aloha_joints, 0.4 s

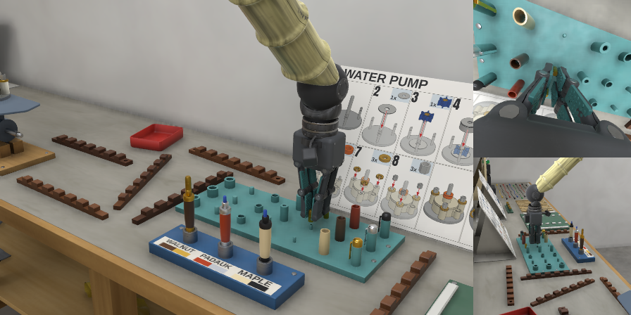R joints 119 10 8 75 -16 -46 -4, 904 -280 54, 0 0 -100, -17 98 0, 9. Torso joints 647. Base. Camera 185 -852 509, 63 69 -37, 74 -67 0
[2.082, 0.178, 0.132, 1.301, -0.286, -0.804, -0.065, 0.08, 0.647, 0.000, 0.000, 0.000]

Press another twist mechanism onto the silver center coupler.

[2.211, 0.176, 0.110, 1.475, -0.288, -0.762, -0.040, 0.00, 0.647, 0.000, 0.000, 0.000]
